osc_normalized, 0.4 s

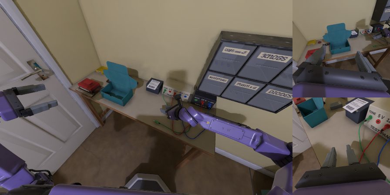R 523 -90 869, 63 49 -61, 61 -79 0, 34. L 388 432 1097, 81 -49 -32, -58 -77 -28, 94. Base. Camera 130 5 1386, 69 4 -73, 6 -100 0

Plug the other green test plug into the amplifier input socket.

[-0.311, -0.017, -0.077, 0.041, -0.037, 0.504, 0.28, 0.000, 0.000, 0.000, 0.000, 0.000, 0.000, -1.00, 0.000, 0.000, 0.000]
